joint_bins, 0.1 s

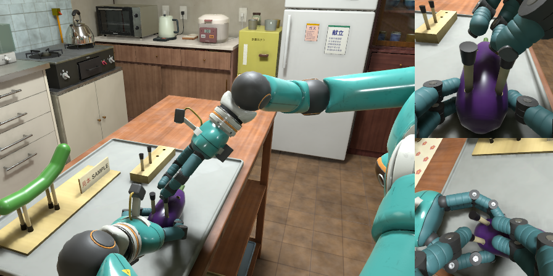R joints 107 9 -58 89 49 -70 151, 459 299 104, 31 63 -71, 65 -69 -32, 21, tips 0 -22 146, 12 17 147, -12 16 147. L joints 14 63 20 106 -61 65 -154, 461 319 37, 37 -81 -45, -91 -42 1, 45, tips 0 31 145, 12 -31 146, -12 -31 146. Torso joints 349. Base. Camera 72 643 450, 59 -69 -43, -76 -65 1

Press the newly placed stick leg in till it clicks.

132 131 129 128 133 127 127 26 128 128 128 128 128 128 128 128 128 128 128 128 128 128 128 128 60 128 128 128 128 128 128 128 128 128 128 128 128 128
